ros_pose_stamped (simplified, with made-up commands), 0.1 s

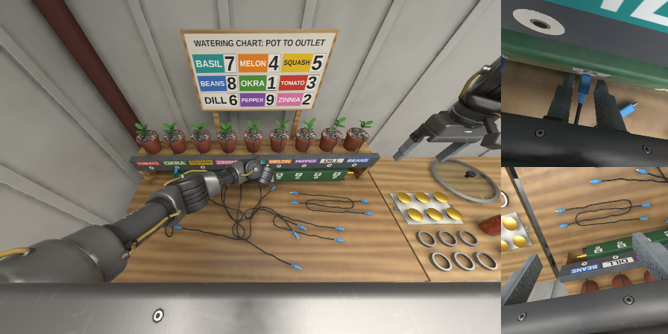R 429 -465 441, 0 0 -100, 0 100 0, 110. L 608 -52 54, 48 1 -88, 2 -100 0, 25. Base. Head 0 52. Camera 125 0 782, 62 0 -79, 0 -100 0
right_pose: {position: {x: 0.4286, y: -0.4653, z: 0.4406}, orientation: {x: 0.000, y: -1.000, z: 0.000, w: 0.000}}
right_gripper: {position: 0.1100}
left_pose: {position: {x: 0.6080, y: -0.0517, z: 0.0538}, orientation: {x: -0.969, y: -0.008, z: -0.248, w: 0.001}}
left_gripper: {position: 0.0255}
base: {forward: 0.0000, left: 0.0000, turn_left: 0.000}
head: {pan: -0.001, tilt: 0.906}

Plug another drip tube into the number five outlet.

right_pose: {position: {x: 0.4286, y: -0.4653, z: 0.4407}, orientation: {x: 0.000, y: -1.000, z: 0.000, w: 0.000}}
left_pose: {position: {x: 0.6081, y: -0.0517, z: 0.0538}, orientation: {x: -0.969, y: -0.008, z: -0.248, w: 0.001}}
left_gripper: {position: 0.0294}
